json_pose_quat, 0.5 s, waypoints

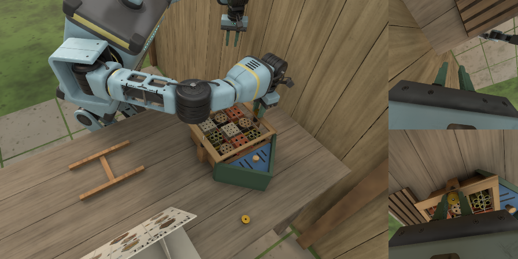R 599 -84 944, -1 0 -100, 58 -82 0, 26. L 443 266 1001, 1 1 -100, -100 -8 -1, 26. Base. Camera 490 -797 1651, -12 62 -77, 98 22 2
{"right": {"position": [0.599, -0.084, 0.944], "rotation": [0.000, 0.953, 0.303, -0.003], "gripper": 0.026}, "left": {"position": [0.443, 0.266, 1.001], "rotation": [0.006, -0.734, 0.679, -0.001], "gripper": 0.026}, "base": [0.000, 0.000, 0.000]}

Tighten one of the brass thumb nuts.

{"right": {"position": [0.600, -0.083, 0.943], "rotation": [0.001, 0.977, -0.213, -0.002], "gripper": 0.020}, "left": {"position": [0.443, 0.267, 1.001]}}
